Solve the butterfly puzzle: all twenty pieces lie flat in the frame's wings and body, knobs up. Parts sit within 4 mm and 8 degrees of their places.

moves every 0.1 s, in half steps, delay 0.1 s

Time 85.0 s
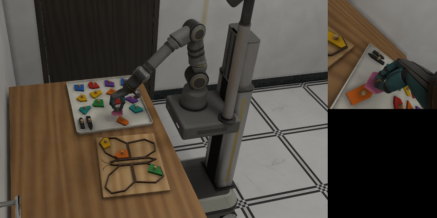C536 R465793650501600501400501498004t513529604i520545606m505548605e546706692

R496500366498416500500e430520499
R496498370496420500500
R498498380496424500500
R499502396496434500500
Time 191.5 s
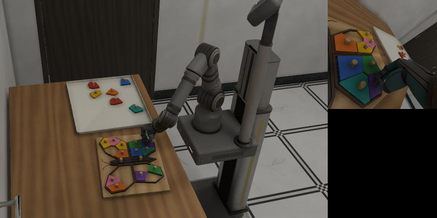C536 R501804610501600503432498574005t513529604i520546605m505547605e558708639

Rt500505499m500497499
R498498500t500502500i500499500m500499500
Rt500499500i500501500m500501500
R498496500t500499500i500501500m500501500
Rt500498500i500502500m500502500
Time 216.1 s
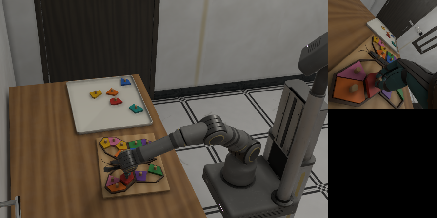C536 R482800553501600505503495600004t513531605i521548605m505548605e556729540

R500516498
R500510496
R502506496
hold
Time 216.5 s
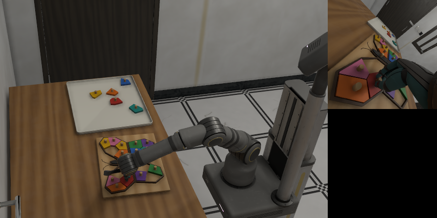C536 R482804552501600505503495600004t512531605i521548606m505547605e555730539

hold
hold
R498500500
hold
R496502502
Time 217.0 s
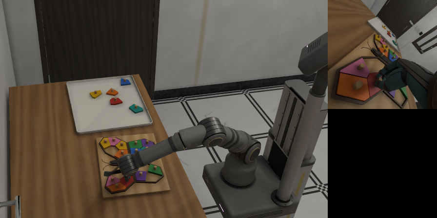C536 R482804552501600505503495600004t513531605i521548606m505547605e555730539

hold
hold
R498502500
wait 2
Rt501505499i499496499m500498500
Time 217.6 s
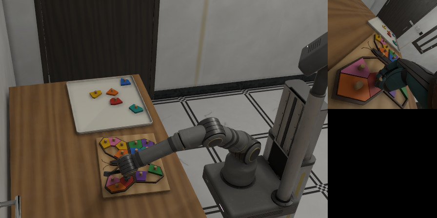C536 R482804552501600505503495600005t512531605i521549606m505548605e555730539

R498500502t500502500i500499500m500499500
R498498502t500499500i500501500m500501500
Rt500499500i500501500
Rt500498500i500502500m500502500
R500496500t500497500i500503500m500503500
R500486500t500494500i500506500m500506500
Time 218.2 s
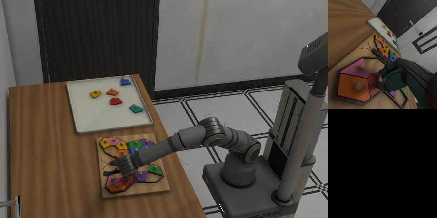C536 R482804552501600505503495600009t512529605i521551606m505550605e555730539

R500474502t501491499i499508499m500511499
R500456506m500508500
R500444516500496500500i499504500m500504500
R501448538498490500500t500498500
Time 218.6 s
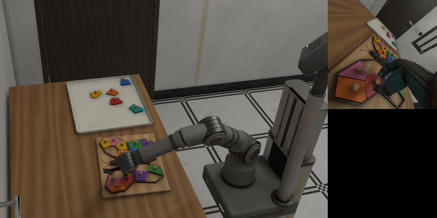C536 R482799552501600505503495600025t513521604i520558605m505559605e556729540

R501462566498482500500
R501480604498474500500
R504492632498466500500
R504498654498460500500
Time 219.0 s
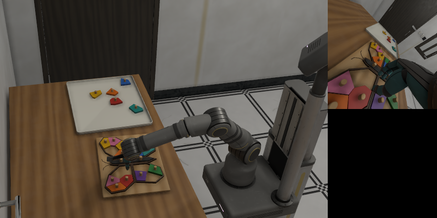C536 R482793564500600504493496600027t513520604i520559606m505559605e560723545

R506500666498458500500
R506500672500456500500
R506500674500456500500
R504500674498456500500
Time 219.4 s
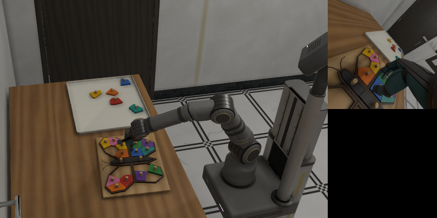C536 R483793591500600503469497595027t513520604i520559606m505559605e564716555

R504498674498456500500
R504498674498456500500
R504498674498454502500
R504500674498454502500
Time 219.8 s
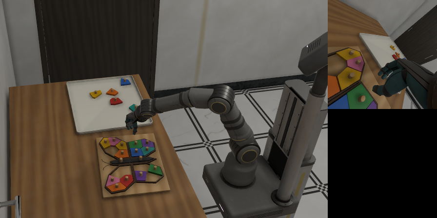C536 R484793619500600502446499584027t513520604i520559606m505559605e565714567

R504500674500454502500
R502498674500456500500
R502498674498456500500
R502498668498458500500
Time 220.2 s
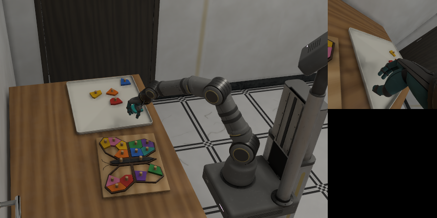C536 R484793651501600501424500565027t513520604i520559606m505559605e564719591

R502500656496460502500
R504504628498466502500
R501510600498474502500
R501524562498482502500
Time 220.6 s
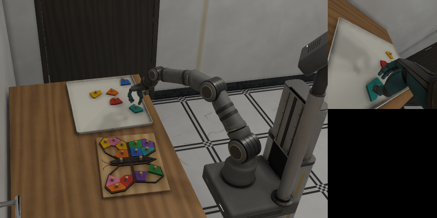C536 R485794674501600500412501548027t513520604i520559606m505559605e564732610

R500538534
R498540512
R498534502
R498520498
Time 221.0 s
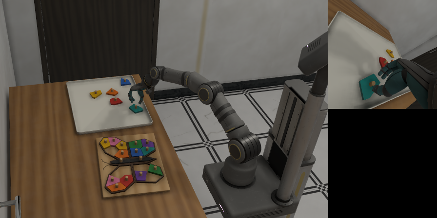C536 R485800679500600499410501544027t513520604i520559606m505559605e563739615

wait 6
R498498498
hold
hold
R500512498502500500500t500505500i500494500m501496500
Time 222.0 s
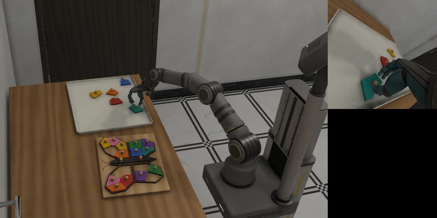C536 R485801679500600499410500544027t513520604i520559606m505559605e563739615

R502524498
R502528498t500505500i500494500m500495500
R502520498t500504500i500494500m500495500
R500510500t500504500i500494500m500495500
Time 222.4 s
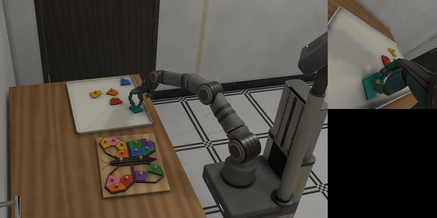C536 R485804678500600500410500544016t513525604i520553606m505555605e563739615

Rt500504500i500494500m500495500
Rt500504500i500493499m500495500
Rt500504500i500493499m500495500
Rt500501500i500498500m500499500
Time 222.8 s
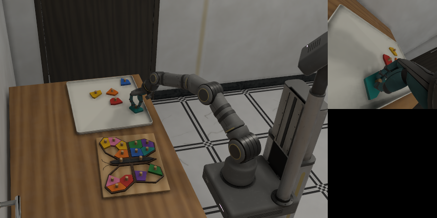C536 R485805678500600500410500544007t513528605i520547606m505549605e563739615

Rt500505498i499499499m500499499
R500494498t501508497i499498498m500498498
R500484498
R500464498t501507498i499496499m499496498
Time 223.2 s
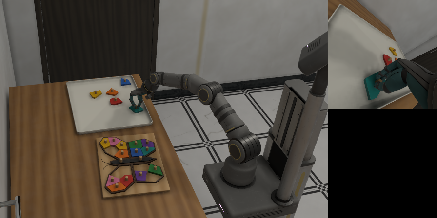C536 R485805678500600500410500544005t513529604i520545605m506549605e563739615

R500442494500498500500
R500434482500496500500
R503440460500490500500m500495499
R507460428500484500500
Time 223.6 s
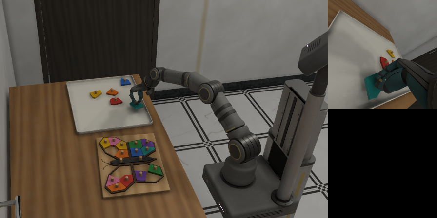C536 R485796677500600500410500543004t513530604i520545605m505549605e565735613

R511478396500476500500
R514490366500470500500
R516498346500466500500
R518500334500464500500
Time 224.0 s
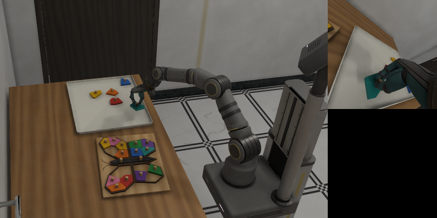C536 R487793660499600501405499531004t513530604i520545605m505548606e572722605

R518500330498462498500e549446447
R518500330498460498500
R518500330498460498500
R518500330498460500500
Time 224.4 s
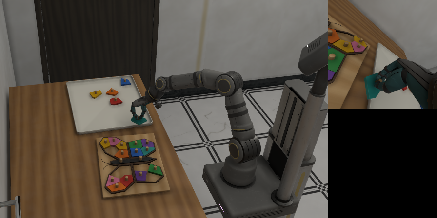C536 R490793636499600501401499513004t513530604i520545605m505548606e578715598

R518500330498462500500
R518500330498462498500
R516500330498462498500
R516500334498462498500
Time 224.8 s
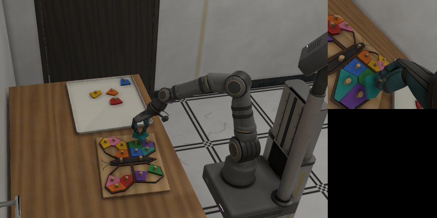C536 R493793608499600501400499491004t513530604i520545605m505548606e583710587

R516500344498464500500
R514504366500468500500
R511508394500476500500t499506498m500496497
R505514428500482500500
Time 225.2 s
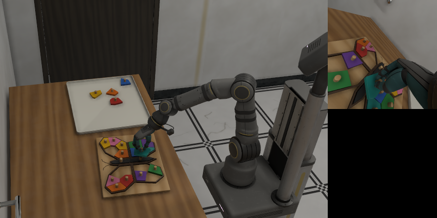C536 R496793580500600501405500469004t513530604i520545605m505548606e586707576

R501514460
R500514482
hold
R500504500498500500500
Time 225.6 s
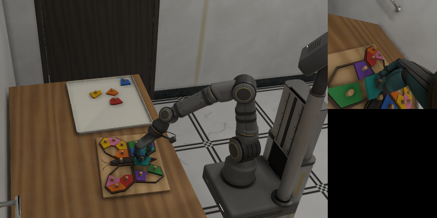C536 R497795573500600501407500463004t512529604i520544605m505548605e586707576

hold
hold
R498500500
hold
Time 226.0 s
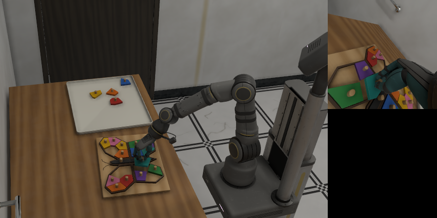C536 R497796572499600500407499463004t512529604i520544605m505548605e586707577

hold
R498510500498492502500
R498522498496486504500
R498532498
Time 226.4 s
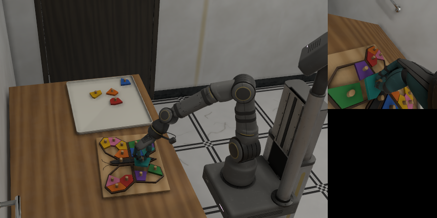C536 R497796572499600499408499462004t512529604i520544605m505548605e585707579

R500534498
R500530500
R500524500500498500500
R498516502
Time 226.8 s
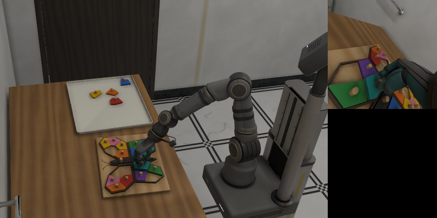C536 R497802572498600498409497458004t512529604i520544605m505548605e582709584

R496510502
hold
R498502502
hold
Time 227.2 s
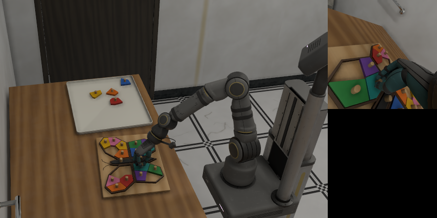C536 R496804572498600498410497457004t512529604i520544605m505548605e581710586

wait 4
R498502502
hold
hold
hold
R500500502t500503499i500499499m500498499
Rt499500500i500499500m500499500
R500498502t500499500i500501500m500501500
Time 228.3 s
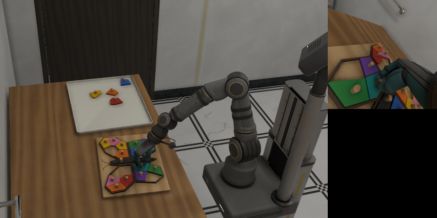C536 R496804572498600498410497457005t513529604i520545605m505549605e582710586

Rt500498500i500502500m500502500
R498498500t500498500i500502500m500502500
R498496500t500497500i500503500m500503500
R498490500t500492500i500513499m500508500
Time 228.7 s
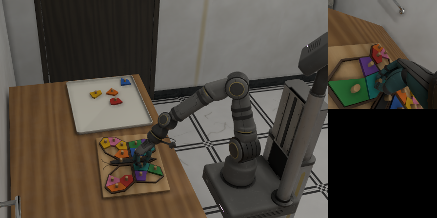C536 R496803573498600498410497457010t512527604i520548606m505551605e582710586

R500480500t500494500m500507500
R500462500i500509500
R500448500t500498500
R498448500
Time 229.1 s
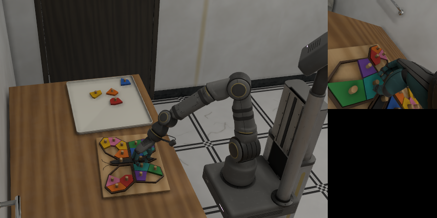C536 R496798573498600498410497457025t512521604i520559605m505558605e584708581

R498460500
R500476500
hold
hold
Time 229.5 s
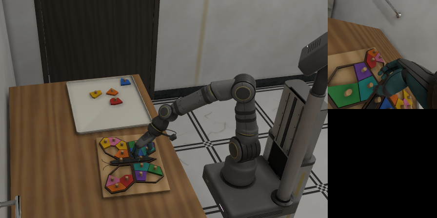C536 R496793573498600498410497457026t512520604i520559605m505558605e586707577

R498500500
hold
hold
hold
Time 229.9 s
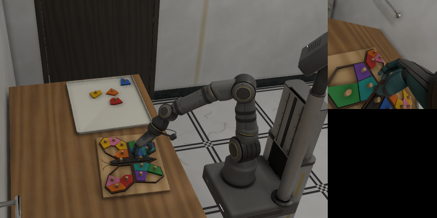C536 R496793573498600498410497457026t512520604i520559605m505558605e586707577

B500498500
B500490500
B500478500
B500465500
B500454500
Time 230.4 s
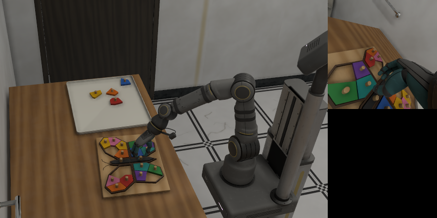C536 R495793576498600498410497457026t512520604i520559605m505558605e585707581

B500445499
B500437499
B500432500
B500429500
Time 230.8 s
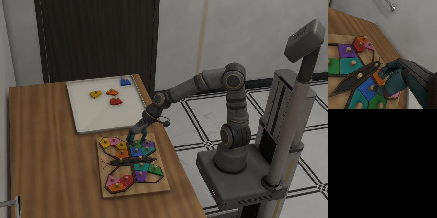C536 R488793599498600498410497457026t512520604i520559605m505558605e577707607

B500428500
B500429499
B500433500
B500439500
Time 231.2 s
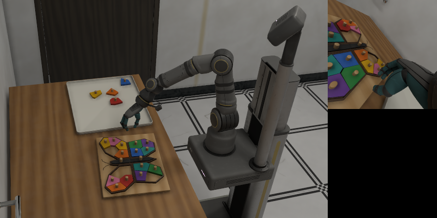C536 R480793627498600498410497457026t512520604i520559605m505558605e569707634

B501447500
B501457499
B500468500
B499481500
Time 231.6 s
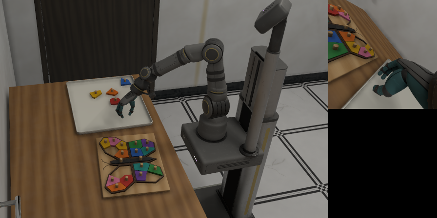C536 R474793646498600498410497457026t512520604i520559605m505558605e563707651

hold
hold
R500500496
hold
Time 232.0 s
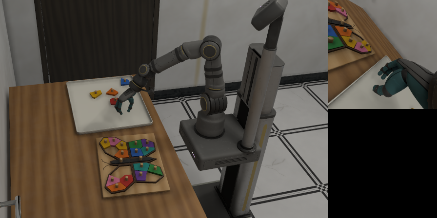C536 R473793649498600498410497457026t512520604i520559605m505558605e563707653

hold
R496500510
R492500524
R483500550
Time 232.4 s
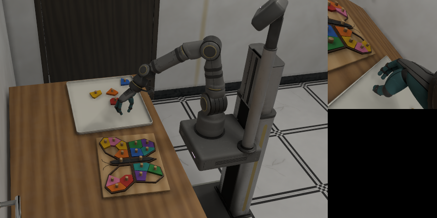C536 R473793650498600498410497457026t512520604i520559605m505558605e563707654

R475500576
R465500606500500498500
R458500629502500498500
R452500645
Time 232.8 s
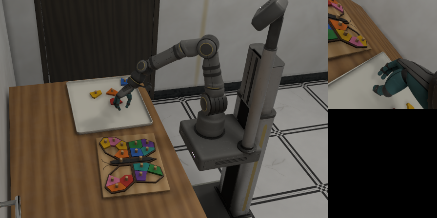C536 R469793662498600498410497457026t512520604i520559605m505558605e558710664

R450500653
R450500657502500498500
R452500655
R454502645
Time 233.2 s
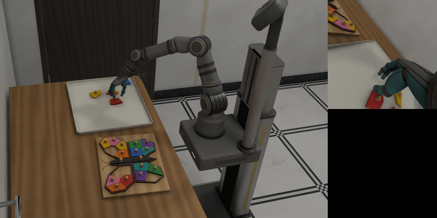C536 R462793684499600498410498457026t512520604i520559605m505558605e553717675

R460502631
R467506604504502500500
R475512578
R483526546
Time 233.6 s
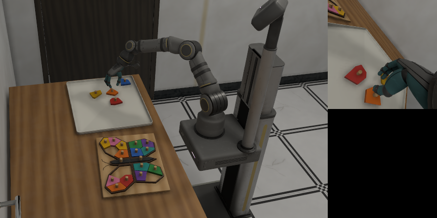C536 R454793708500600499410500457026t512520604i520559605m505558605e543731686

R490538524
R494538508
R498530502
R500518500500500500500
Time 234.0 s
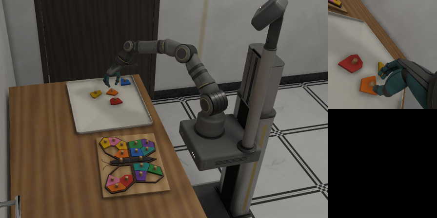C536 R453798713500600500410500457026t512520604i520559605m505558605e541735688

hold
hold
hold
R498512498t500502500i500497500m500498500
R498526498t500505500i500495500m500496500
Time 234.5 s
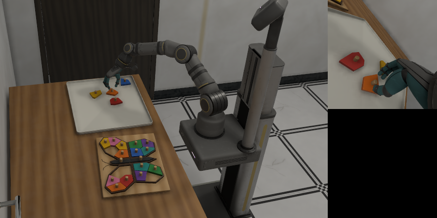C536 R453801713500600500410500457026t512520604i520559605m505558605e541735689

R498530498i500495500m500496500
R500524498t500504500i500495500m500495500
Rt500503500i500495500m500495500
Rt500503500i500495500m500495500
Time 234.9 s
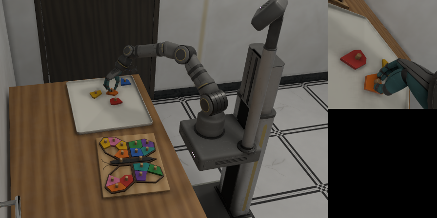C536 R453805713500600500410500457016t512525604i520554605m505554605e540737689

Rt500503500i500494500m500495500
Rt500504500i500494500m500495500
Ri500494500m500495500
Rt500499500m500499500
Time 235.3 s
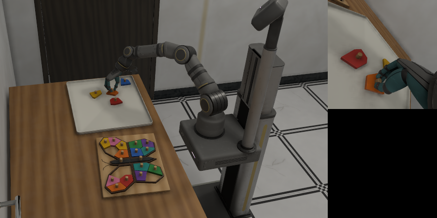C536 R453805713500600500410500457007t512528604i521547606m505548605e540737689

R498494500t501504499i499498499m500499499
R498482500t501508497i498498498m500498498
R500464498
R500442494t501508498i499496499m500497499
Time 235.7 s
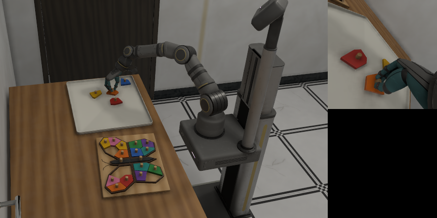C536 R453805713500600500410500457006t513528604i520546606m505547605e540737689

R504436480i499495499m500496499
R505442458
R509460424500502500500
R515478392
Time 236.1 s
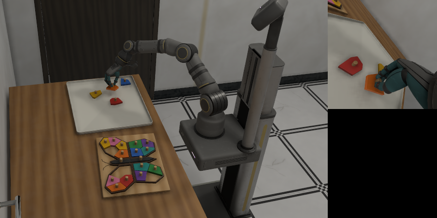C536 R453795710500600500409500458005t513529604i520546606m506547605e542732687

R518490362500504500500
R522498344500504500500
R522500332500506500500
R524500330
